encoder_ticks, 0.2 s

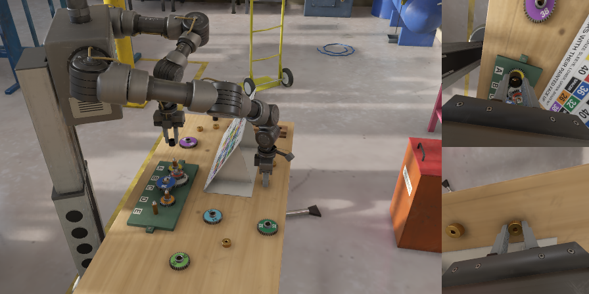R joints 78 9 -126 51 -52 12 -18, 611 -199 16, 0 0 -100, -36 -93 0, 27. L joints 88 -12 -115 120 -70 -14 111, 288 -5 134, 0 1 -100, 94 -33 0, 26. Torso joints 925. Base. Camera 204 -1325 988, 17 81 -56, 97 -22 -2
2933,2147,617,2633,1454,2185,1844,27,3045,1915,742,3419,1250,1889,3307,26,925,0,0,2048

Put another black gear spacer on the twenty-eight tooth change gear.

2935,2149,618,2637,1452,2184,1845,1,3063,1875,771,3384,1242,1927,3315,0,923,0,0,2048
